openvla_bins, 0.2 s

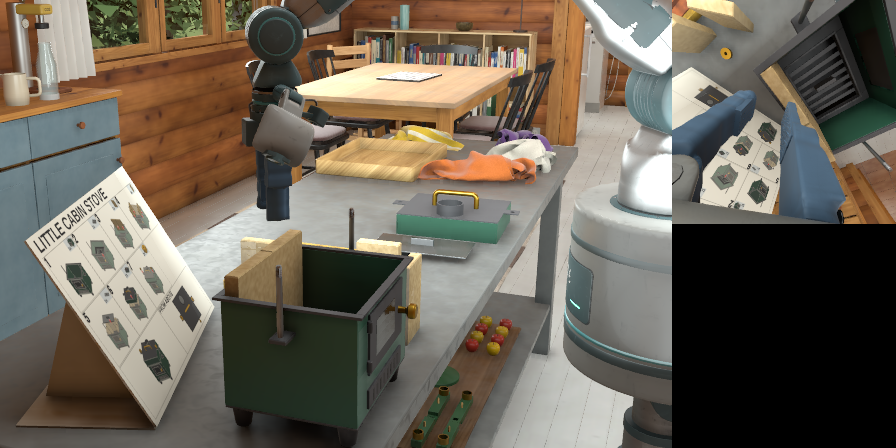R -85 -18 1210, 0 96 29, 32 28 -91, 36. Base. Camera 590, 0 -96 -29

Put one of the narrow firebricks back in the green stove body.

135 116 168 128 210 153 101 128 128 128
